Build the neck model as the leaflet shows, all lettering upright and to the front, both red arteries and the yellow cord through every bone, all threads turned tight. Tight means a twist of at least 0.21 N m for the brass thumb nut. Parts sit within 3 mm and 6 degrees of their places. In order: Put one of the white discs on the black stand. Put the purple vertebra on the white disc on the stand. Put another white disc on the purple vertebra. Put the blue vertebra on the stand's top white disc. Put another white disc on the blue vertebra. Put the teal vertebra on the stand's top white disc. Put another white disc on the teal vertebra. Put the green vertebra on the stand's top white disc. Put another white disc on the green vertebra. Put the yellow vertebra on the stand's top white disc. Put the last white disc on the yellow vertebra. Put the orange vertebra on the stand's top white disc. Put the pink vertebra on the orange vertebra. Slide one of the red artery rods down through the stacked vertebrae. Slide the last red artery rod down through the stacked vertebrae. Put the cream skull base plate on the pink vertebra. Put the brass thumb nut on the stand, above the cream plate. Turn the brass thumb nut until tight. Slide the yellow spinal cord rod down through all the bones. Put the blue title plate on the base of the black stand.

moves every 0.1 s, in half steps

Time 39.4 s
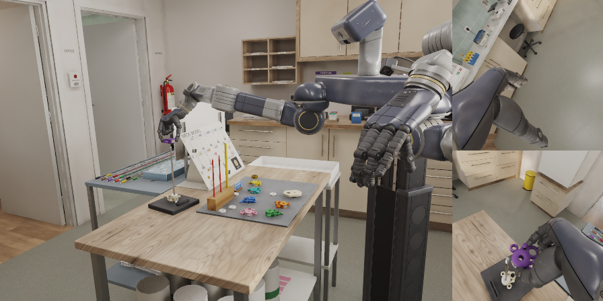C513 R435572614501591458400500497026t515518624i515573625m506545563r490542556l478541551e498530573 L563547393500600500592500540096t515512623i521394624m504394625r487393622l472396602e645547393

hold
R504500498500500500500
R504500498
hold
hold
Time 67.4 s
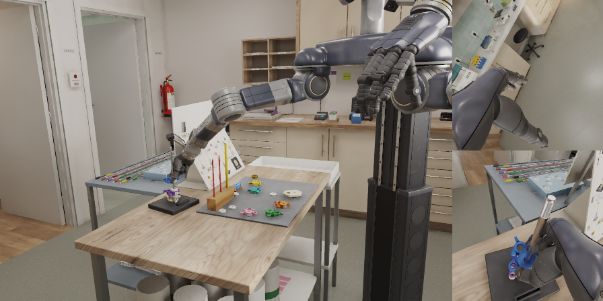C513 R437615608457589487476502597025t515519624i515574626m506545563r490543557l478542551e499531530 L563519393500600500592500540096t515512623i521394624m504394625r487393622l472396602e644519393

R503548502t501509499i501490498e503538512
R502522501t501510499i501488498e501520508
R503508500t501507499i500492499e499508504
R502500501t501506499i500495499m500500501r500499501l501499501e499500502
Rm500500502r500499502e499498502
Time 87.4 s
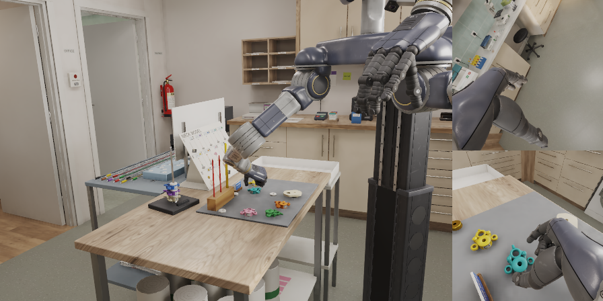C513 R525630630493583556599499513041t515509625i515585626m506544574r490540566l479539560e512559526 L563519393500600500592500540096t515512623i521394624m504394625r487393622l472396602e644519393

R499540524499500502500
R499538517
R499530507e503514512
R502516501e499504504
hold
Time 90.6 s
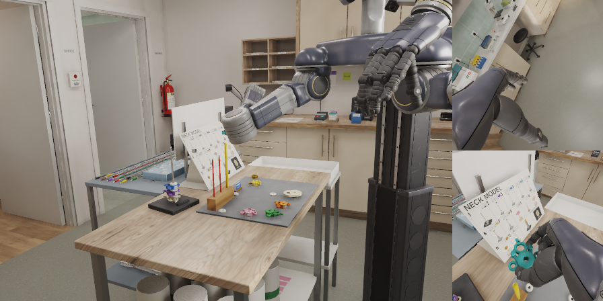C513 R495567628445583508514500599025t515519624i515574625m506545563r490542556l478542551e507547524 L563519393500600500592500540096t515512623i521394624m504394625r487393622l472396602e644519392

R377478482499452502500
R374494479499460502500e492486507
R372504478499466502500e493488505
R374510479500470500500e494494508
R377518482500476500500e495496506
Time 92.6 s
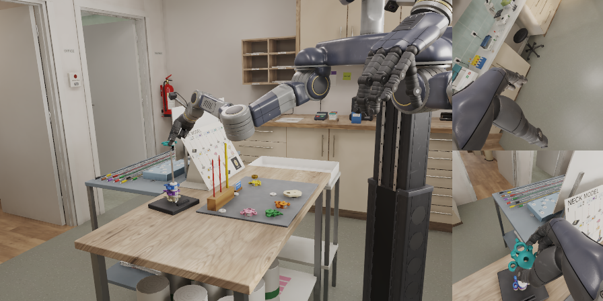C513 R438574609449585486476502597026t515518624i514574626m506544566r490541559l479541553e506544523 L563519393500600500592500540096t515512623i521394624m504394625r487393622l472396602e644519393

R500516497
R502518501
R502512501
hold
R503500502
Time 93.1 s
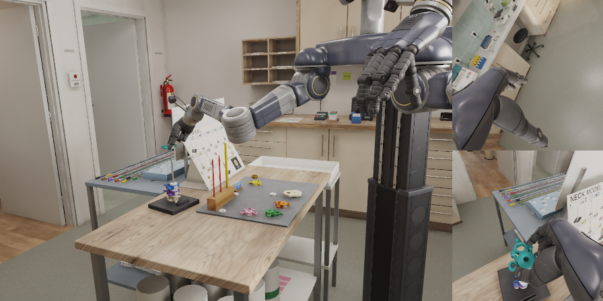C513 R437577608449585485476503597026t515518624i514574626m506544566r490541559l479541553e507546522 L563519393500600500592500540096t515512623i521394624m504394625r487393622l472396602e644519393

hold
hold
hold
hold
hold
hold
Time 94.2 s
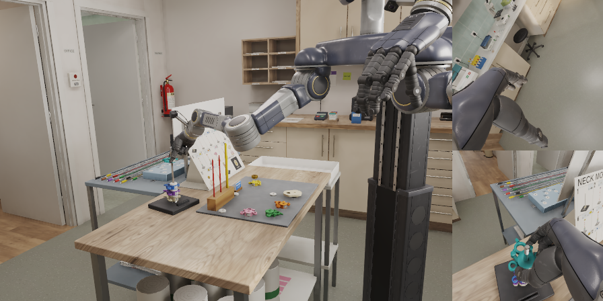C513 R438594608450585485476503597026t515519624i514574626m506544566r490541559l479541553e510552523 L563519393500600500592500540096t515512623i521394624m504394625r487393622l472396602e644519393

R503592502500500500500
R504582501t499506500i501493499l500500501e515532510
R502566501t499507499i501492498
R503546502t499508499i501491498m500501499r500501499l500500499
R504530501t500507499i501493499m500501498r500501498l500501498
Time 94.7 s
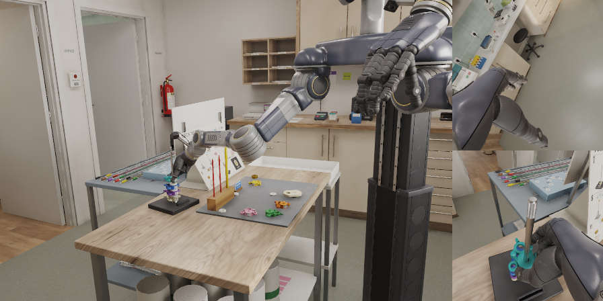C513 R437612608450585485476503597025t515519624i515574625m506544566r490542559l478541553e514561526 L563519393500600500592500540096t515512623i521394624m504394625r487393622l472396602e644519393

R504514501t500506499i501494499m500500499r500501499l501500499
Rt500507499i501493499
Rt500509499i501491499
Rt500510499i501490499m500500499r500500499l500501499
Rt500508499i501492499
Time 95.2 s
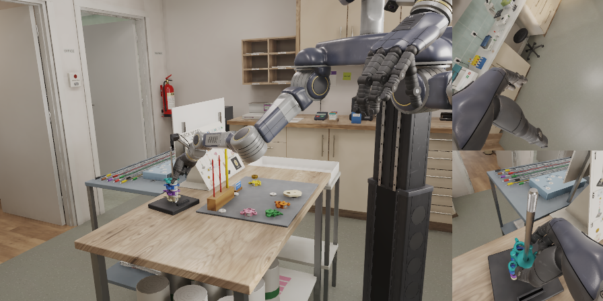C513 R438613608450585485476502597025t515519624i515574626m506544565r490542558l479541552e514562526 L563519393500600500592500540096t515512623i521394624m504394625r487393622l472396602e644519393

Rt500502500i500497500l500500499
Rt500499500i500501500m500500501r500500501l500499501
Rt500497500i500502500r500500501
Rt500496500i500503500
Rt500495500i500504500
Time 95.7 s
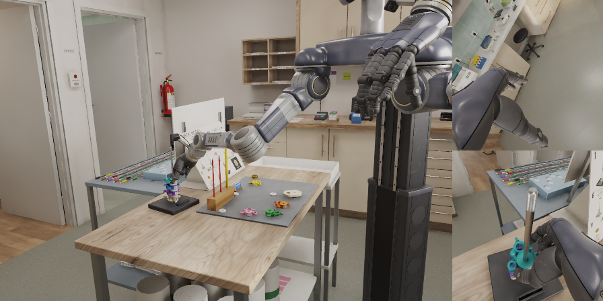C513 R438613608450585485476503597030t516516625i515577626m506544565r490542558l478541553e514562526 L563519393500600500592500540096t515512623i521394624m504394625r487393622l472396602e644519393

Rt500492500i500509500m500499504r500500502l501499502
Rm500500506l501499504
Rm500500506r500497504
Rm500500505r500498504l500500503
Rr500499504l500500502
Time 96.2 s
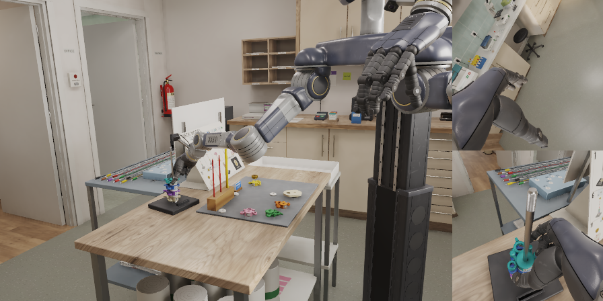C513 R438613608450585485476503597041t516508625i515585626m506544573r490540563l479540557e514562526 L563519393500600500592500540096t515512623i521394624m504394625r487393622l472396602e644519393

Rm500500502r500501503l500500502
Rt499500500r500500502
Rr500500502l500500501
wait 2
R508478503t500504500i499497500
R521456509
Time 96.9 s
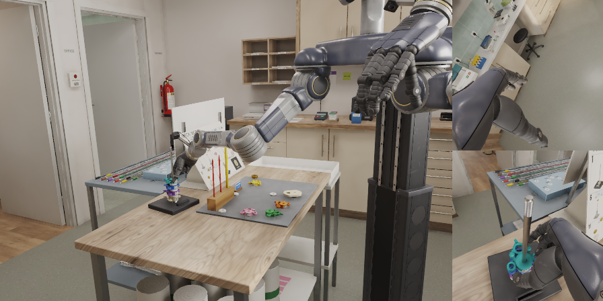C513 R439610608450585485476502597039t515510625i515584626m506544574r490540566l478540559e514561526 L563519393500600500592500540096t515512623i521394624m504394625r487393622l472396602e644519393

R547452534t500504500
R567456560t500504500i500497500
R563462588501498498500i500496500e476502553
R551466606500496497500t500499500i501500500
R561472604501492493500t501505499i501495499m500500499r500500499
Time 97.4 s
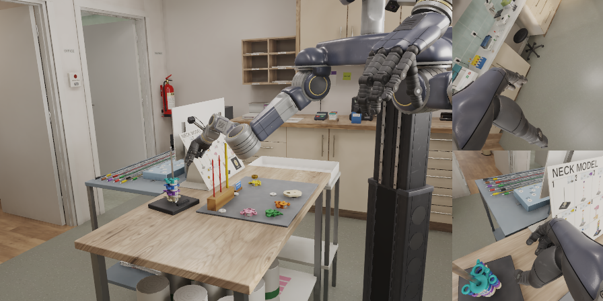C513 R452600626451586485475502597033t515514625i515580626m506544574r490540566l478540559e510561536 L563519392500600500592500540096t515512623i521394624m504394625r487393622l472396602e644519393

R582482590504484488500t500501500i500498500m500500501r499500500
R600490566508478483500t500503500i500495500m499500500r500500499e500516568
R612500542509474479500t500499500i500501500m500500501r500500501e511522554
R611520514513464474500e530540536
R603542492519456469500t500499500e547556514
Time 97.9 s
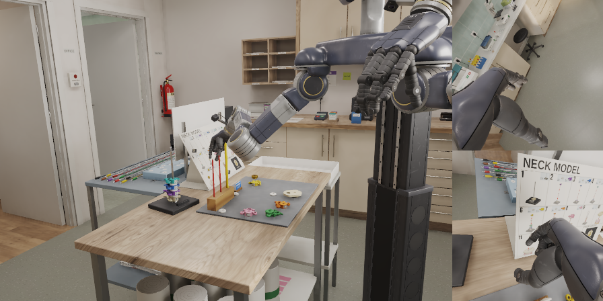C513 R483601641475595484450501586030t515515624i515578625m506544574r490540566l478540559e512568553 L563519393500600500592500540096t515512623i521394624m504394625r487393622l472396602e644519393

R588562472525452469500e564566487
R571574459528450468500e584570464
R556580448528452471500e609570449
R551578446530454475500e629566446
R539560457524464483500
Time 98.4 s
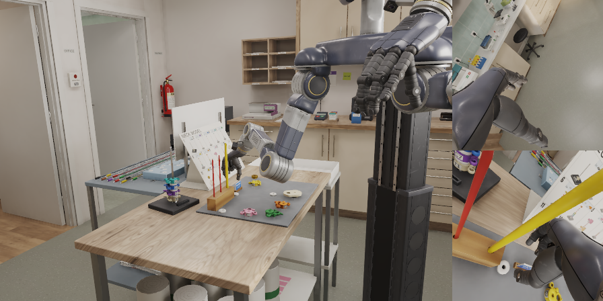C513 R501622629504600507417500556031t515515624i515578625m506544574r490540567l478540559e538586544 L563519393500600500592500540096t515512623i521394624m504394625r487393622l472396602e644519392

R528538474516476490500
R514520488509488495500
hold
hold
hold
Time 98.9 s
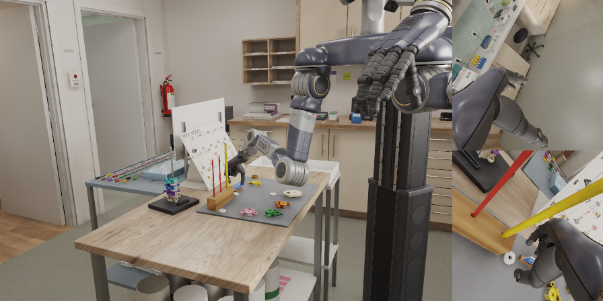C513 R503625627507599513413499549031t515515624i515578625m506544574r490540567l478540559e550590541 L563519393500600500592500540096t515512623i521394624m504394625r487393622l472396602e644519392

hold
hold
R500518503t500502500i500498500r500500499
R495536503t500507499i500494499m500500499r500500498
R495546503t500502500i500499500m499500500r500500499
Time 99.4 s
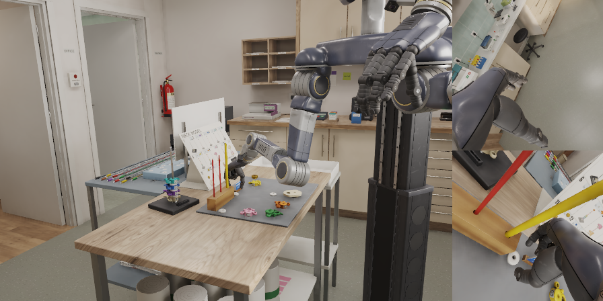C513 R503630627507599513413500549025t515519624i515575625m506544574r490540565l478539559e551591541 L563519393500600500592500540096t515512623i521394624m504394625r487393622l472396602e644519392

R496546505499500502500t500505500i500495500m500500499
R498536503t500498500i500501500m500500501r500500501
R502522501t500503500i500496500m500500499r500500501
R502510501t500499500i500501500m500500501
hold
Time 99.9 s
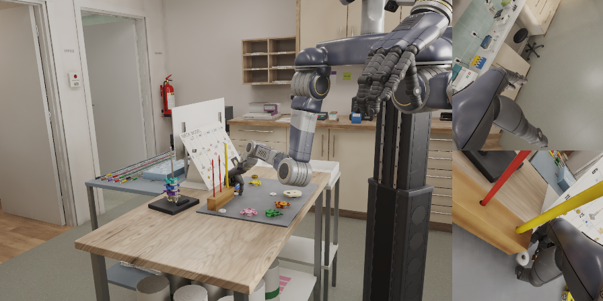C513 R502637628506599512413499549023t515520624i515573625m506544574r490540566l478540559e553591541 L563519393500600500592500540096t515512623i521394624m504394625r487393622l472396602e644519392

hold
hold
R502500501t500504500i500496500
hold
Rt500504500i500496500
Rt500504500i500496500
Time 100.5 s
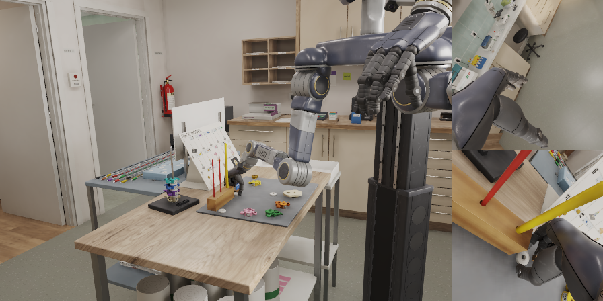C513 R502637628506599512413499549019t515523624i515571625m506544575r490540566l478540559e553591541 L563519393500600500592500540096t515512623i521394624m504394625r487393622l472396602e644519392

Ri500496500
Rt500503500i500496500
Rt500501500i500499500
Rt500505499i500495499m500500498r500500498l501500499
Rt499500500i500499500m500500499r500500499l501500501
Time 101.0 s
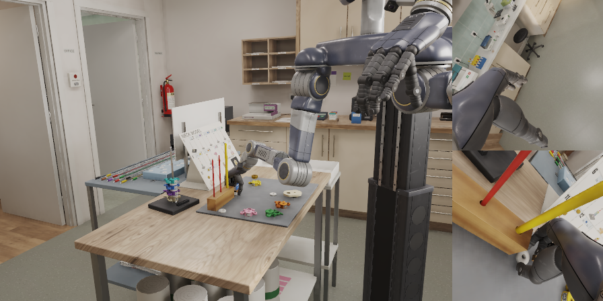C513 R502637628506599512413499549014t515526624i516567625m506544574r490540566l478540559e553591541 L563519393500600500592500540096t515512623i521394624m504394625r487393622l472396602e644519392

Rt500504499i500495499m500500498r500500499l500500499
Rm500500497r500500497l500500498
Rt500505499i500495499
Rm500500497r500500497l501500498
Rt501505499m500500497r500500497l501501498
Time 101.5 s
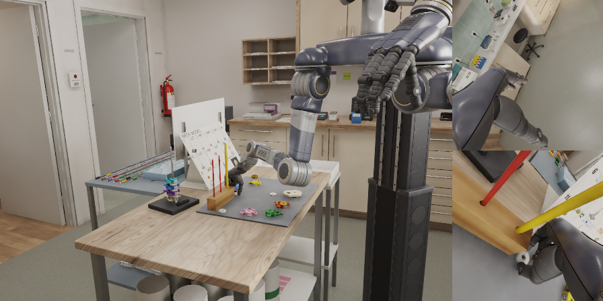C513 R502637628506599512413499549013t515527624i515566625m506544570r490540562l479540556e553591541 L563519393500600500592500540096t515512623i521394624m504394625r487393622l472396602e644519392

R503500500m500500497l500500498
R514500496i501495499m500500497r500501498l500500498
R526500490
R538500484
R545500479
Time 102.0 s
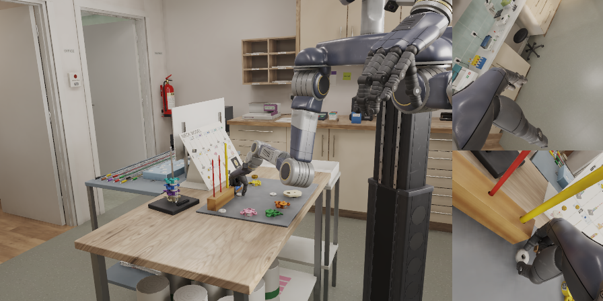C513 R507637625506599512413499549012t516528624i516566625m507544567r490541560l479540554e554590537 L563519393500600500592500540096t515512623i521394624m504394625r487393622l472396602e644519392

R547500479
R545502479
R538502484
R527502488
R517502495
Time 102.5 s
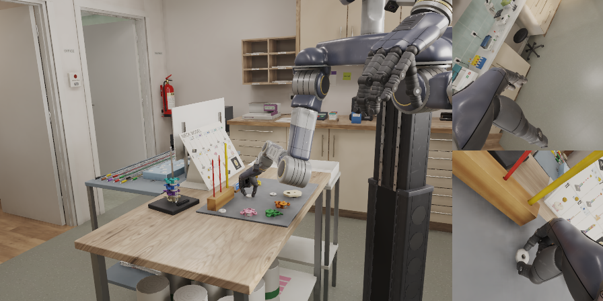C513 R518637620506599513413499549012t516528624i516566625m507544566r490541560l479540554e550587528 L563519393500600500592500540096t515512623i521394624m504394625r487393622l472396602e644519392

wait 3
Rt500502500i500497500
Rt500501500i500501500
R502500501t500498500i500501500
Rt500497500i500503500
Rt500496500i500503500
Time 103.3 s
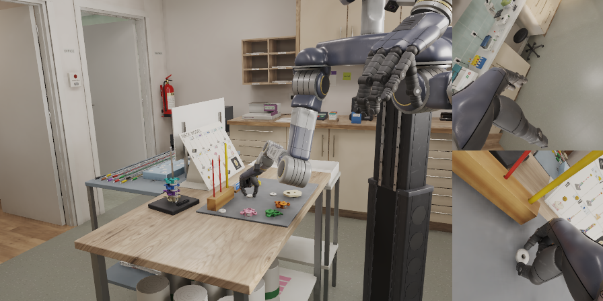C513 R518637619507599512413500549015t515526624i515568626m507544566r490541560l479540554e550586528 L563519393500600500592500540096t515512623i521394624m504394625r487393622l472396602e644519392

Rt500492500i500508500m500500502r500500502l500500501
Rt500492501i500508500m500500505r500499504l500500503
Rm500500506r500499504
Rm500500505r500500504l500500503
Rt500498500r500500502
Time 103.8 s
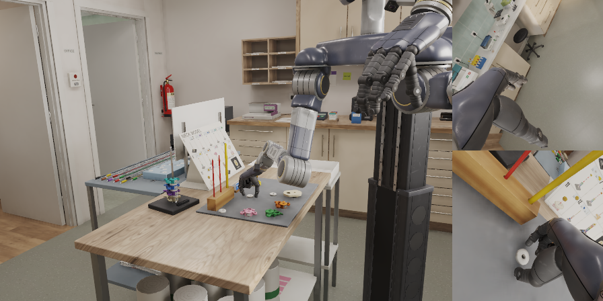C513 R518637619506599512413500549028t515517625i515577626m506544573r490540565l478540558e550586528 L563519393500600500592500540096t515512623i521394624m504394625r487393622l472396602e644519392

Rm500500502r500500502l500500502
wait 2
Rl501499501
R500490503497502500500
R503472502495508503500
R508468506488520509500
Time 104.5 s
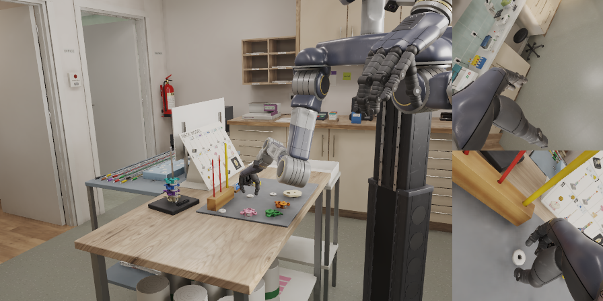C513 R519634620506599510414500552029t515516625i515577626m506544574r490540566l479539560e549586528 L563519393500600500592500540096t515512623i521394624m504394625r487393622l472396602e644519392

R511482509476536517500
R515494510471548523500
R515498510471550528500
R517498511474550530500
R517500508478550531500
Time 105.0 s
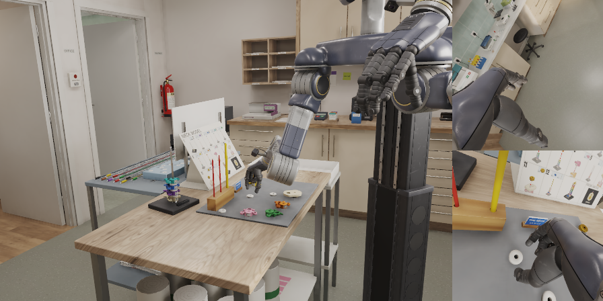C513 R521631621479597487447500585029t515516625i515577626m506544574r490540566l479539560e541585531 L563519393500600500592500540096t515512623i521394624m504394625r487393622l472396602e644519392

R515500504484544530500
R513500503489534524500
R510500503493522515500
R505500504
hold
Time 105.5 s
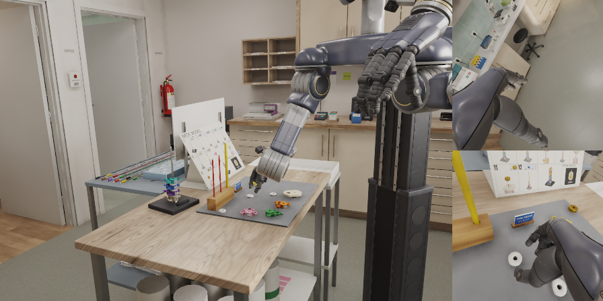C513 R523631621461591487468500595029t515516625i515577626m506544574r490540566l479539560e534581531 L563519393500600500592500540096t515512623i521394624m504394625r487393622l472396602e644519392

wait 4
R500500500
hold
hold
hold
Rt500499500i500502500
Rt499493501i499509501
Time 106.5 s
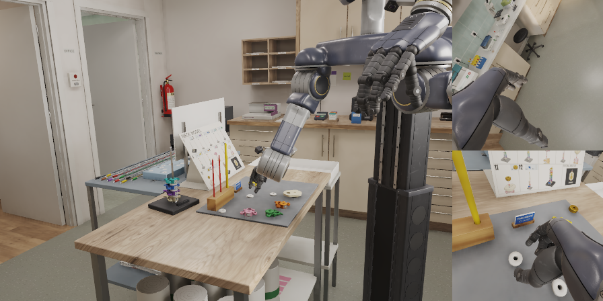C513 R523631621461591486468500595030t515516625i515578626m506544574r490540566l479539560e534581531 L563519393500600500592500540096t515512623i521394624m504394625r487393622l472396602e644519392

Rt499483501i499519501
Rt500478499i500524498
Rt501479498i501519497
hold
hold
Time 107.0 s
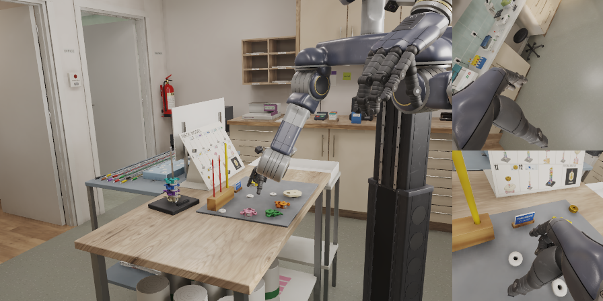C513 R523631621461591486468500595070t515489623i515604624m506544574r490540566l479539560e534581531 L563519393500600500592500540096t515512623i521394624m504394625r487393622l472396602e644519392

hold
Rt500499500
hold
Rt500511501i500494501
Ri500488501
Rt500514501i500488500
hold
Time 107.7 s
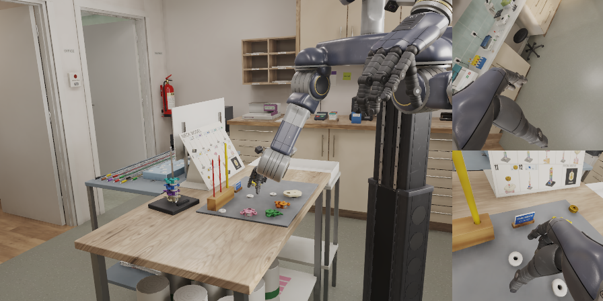C513 R523631621461591486468500595055t515498624i515592626m506544574r490540566l479539560e534581531 L563519393500600500592500540096t515512623i521394624m504394625r487393622l472396602e644519392

Ri500491488
Ri501488482
Rt500500497i501490484
Rt500505493i500498492
Rt501511486i500496499
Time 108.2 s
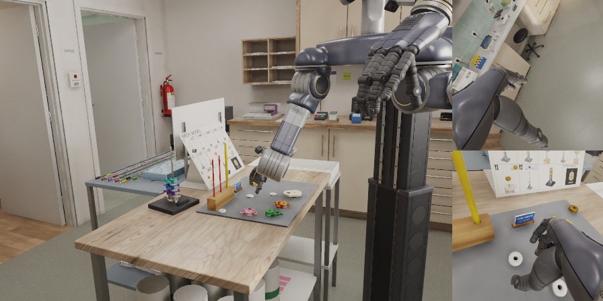C513 R523631621461591486468500595041t516504624i516578608m506544574r490540566l479539560e534581531 L563519393500600500592500540096t515512623i521394624m504394625r487393622l472396602e644519392

Rt500511484i500497500
Rt500509488
Rt499499501i500497499m500500499r500500499l500500499
Rt499496502i500499500r499500500
Rt500502498m499500500
Rt501506495i500498500m500500499r500501499
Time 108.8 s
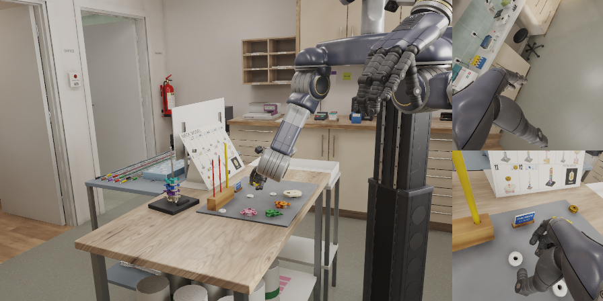C513 R523631621461591486468500595030t515514611i516574607m506544574r490540566l479539559e534581531 L563519393500600500592500540096t515512623i521394624m504394625r487393622l472396602e644519392

Rt501507496m500500497r500500497l500500498
Rt501501499i500501500m500500499r500500499l500500499
Rm500500502r500500501l500500501
Rt500499500
hold
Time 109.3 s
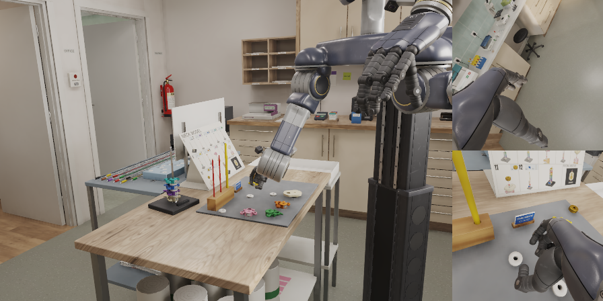C513 R523631621461591486468500595024t516520606i516574608m506544574r490540566l478539559e534581531 L563519393500600500592500540096t515512623i521394624m504394625r487393622l472396602e644519392

Rr500500501
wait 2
R488516499
R478532495
R478544493500502500500
R482546494
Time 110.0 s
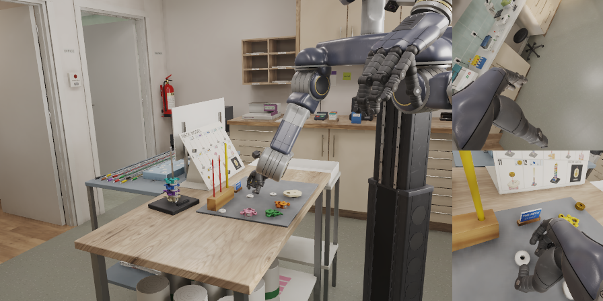C513 R520636620461591486468500595024t516520606i516574608m506544574r490540566l478539560e533580530 L563519393500600500592500540096t515512623i521394624m504394625r487393622l472396602e644519392

R490534497
R499520502
R502510504
hold
hold
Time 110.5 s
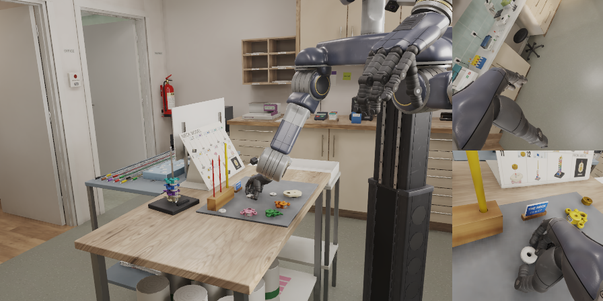C513 R518642619461591487468500595024t517519606i517574607m506544574r490540566l478539560e533580530 L563519392500600500592500540096t515512623i521394624m504394625r487393622l472396602e644519392

hold
Rt500503500i500496500
Rt501511500i501488500
hold
Ri500495500
Rt499502500
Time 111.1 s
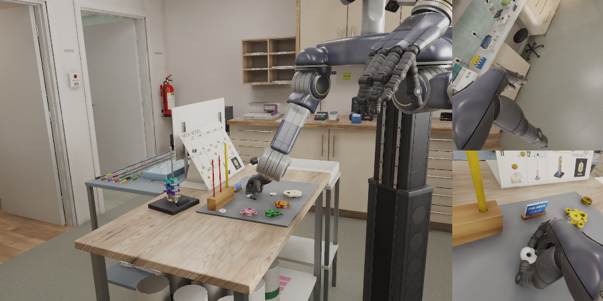C513 R518642619461591487468500595013t518526607i517566608m506544574r490540566l478539560e533580530 L563519392500600500592500540096t515512623i521394624m504394625r487393622l472396602e644519392

Rt499498499i501498498m500500499r500500499l500500499
Rt499500498i501494497m500500497r500500497l501500497
Rt499502498
Rt500504499i501494498m500500497r500500497l501501497
Rt500505499i501494499m500500497r500500497l501501497
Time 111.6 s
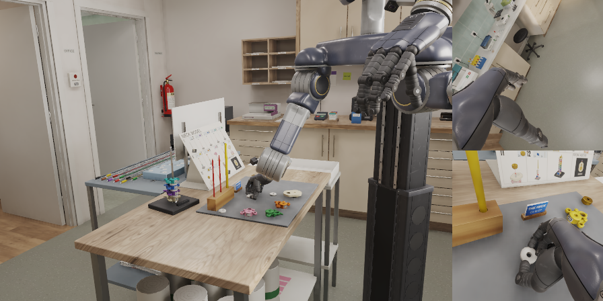C513 R518642619461591487468500595013t518526606i518565607m506544571r490540563l479539556e533580530 L563519393500600500592500540096t515512623i521394624m504394625r487393622l472396602e644519392

Ri501493498m500500497
Rm500500497r500500497l500500498
Rt499504498m500500497r500500497l500500498
hold
R500500503m500500497r500501498l500501498
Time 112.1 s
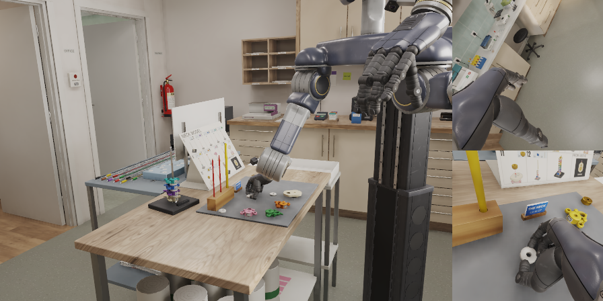C513 R518642619461591487468500595013t518527607i518565608m506544567r490540559l479540553e533580530 L563519392500600500592500540096t515512623i521394624m504394625r487393622l472396602e644519392

R502480501
R496456505t499502498i501493497m500500497r500501498
R478436518498500506500t499500499i501495498m500501498r499501499l500501499
R458426531496500512500i501496499m500501500r499502500l500501500
R440426544492500517500i501496498m500500502r500501501l500500501
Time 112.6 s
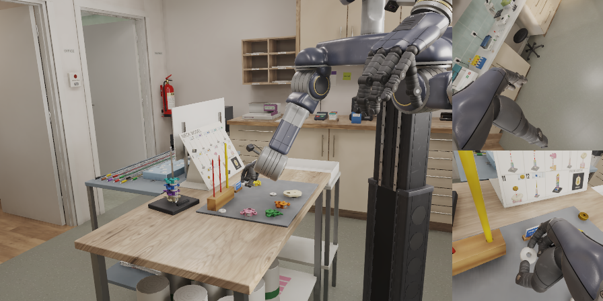C513 R511627624456589485468500595014t517526606i518565608m506545564r490542557l478542552e532580531 L563519392500600500592500540096t515512623i521394624m504394625r487393622l472396602e644519392

R427430554491500521500
R421432555490500523500t500502499i501495498r500500501e476502563
R418432552491500521500e457486561
R412430540494500518500t500503499i501494498m500501499r500501499l500500499e446472546
R408428527496500515500t500504498m500501498r500501498e444462529
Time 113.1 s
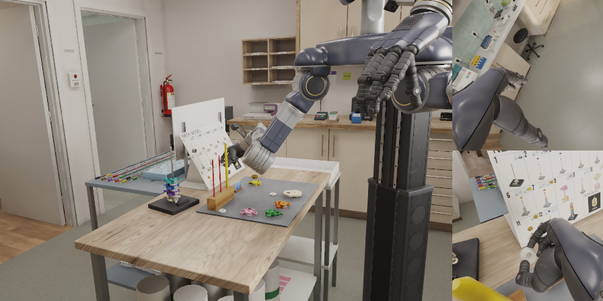C513 R487608636442578478467503595013t518526607i518565608m506545565r490542558l478541552e523578547 L563519393500600500592500540096t515512623i521394624m504394625r487393622l472396602e644519392

R404426509t500503499l500501499e450456509
R404428493502500501500t499500499i500496498e455454490
R404434473504500495500m500499501r500499501l501500501
R407438457505500491500m500499502r500499502l501499502
R409442441507500485500t500501499m500499503
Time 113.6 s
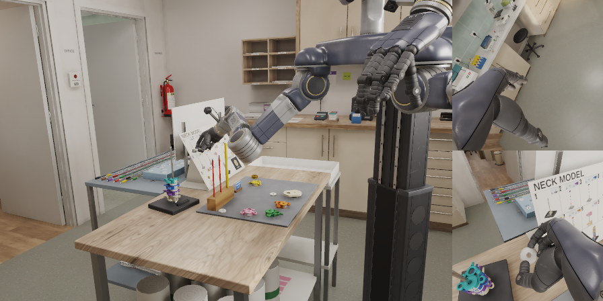C513 R463591632443579479467502594014t517526606i518564608m506544564r490542558l478541552e512567544 L563519393500600500592500540096t515512623i521394624m504394625r487393622l472396602e644519392

R412446431509500479500
R419452426510500477500r500500501e486456443
R429460429509500479500t500502499
R446470445508500483500t500503499i501495498m500501499r500500499
R466480466506500489500m500501498r500501498l500501499
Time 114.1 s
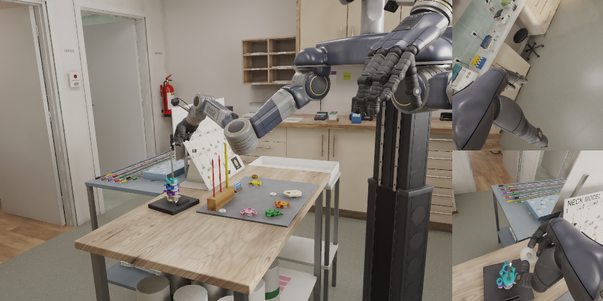C513 R442579613459590486468500595013t518526607i518564608m506544566r490542559l479541553e509556531 L563519392500600500592500540096t515512623i521394624m504394625r487393622l472396602e644519393

R485490483502500494500t500504498i501494497m500500497l500501498
Rt499501498i500495498m500500498r499501498
Rt499500499i500496499m500499500r499500500l501500500
Rm500500502r500499501l500499501
R500500500r500499502l500499502
